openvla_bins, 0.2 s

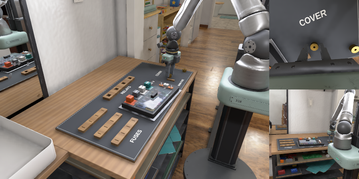R 196 -90 1146, -1 87 50, 70 -35 63, 32. Base. Camera 521, 0 -87 -49

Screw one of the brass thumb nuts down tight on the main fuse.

128 128 128 128 128 128 0 128 128 128
